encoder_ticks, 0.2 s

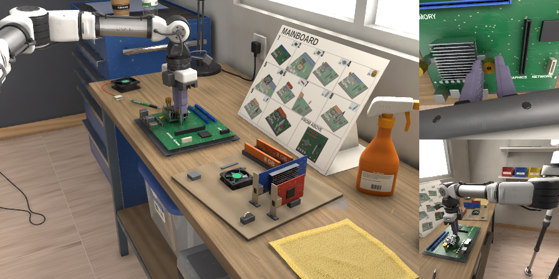R joints -69 93 95 87 -94 -85 153, 752 251 870, 0 0 -100, 16 -99 0, 17. Torso joints 626. Base. Camera 284 -861 1363, 40 80 -44, 89 -45 -1
1257,3110,3134,3040,982,1084,3792,17,626,0,0,2048

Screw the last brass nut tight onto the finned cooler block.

1257,3110,3133,3040,983,1083,3766,32,626,0,0,2048
